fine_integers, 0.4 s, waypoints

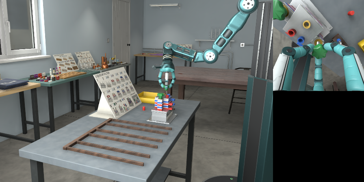R 481 -168 991, 0 0 -100, -38 -93 0, 27, tips 0 -20 152, 21 12 152, -19 11 152. Base. Camera 1077 1317 1316, -25 -94 -22, -97 26 1
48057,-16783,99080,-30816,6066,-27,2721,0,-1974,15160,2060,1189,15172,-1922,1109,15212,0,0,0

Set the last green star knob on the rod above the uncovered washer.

47966,-16652,98830,-30799,6107,-24,1222,0,375,13799,-936,-509,13272,1158,-650,13080,2,0,-1
